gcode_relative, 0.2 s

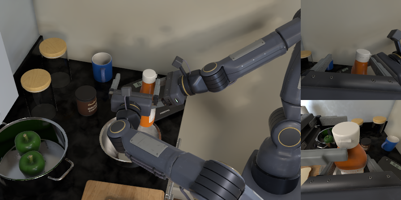R 511 -162 229, 87 6 -50, 7 -100 0, 80. L 541 -147 300, 7 -100 -4, -100 -7 -1, 110. Camera 337 721 1142, 13 -68 -72, -98 -21 3

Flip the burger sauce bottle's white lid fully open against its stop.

T1 G91 G1 X0.0 Y0.0 Z0.0 A0.0 B0.0 C0.0 S74.0
T2 G91 G1 X3.2 Y-7.2 Z3.8
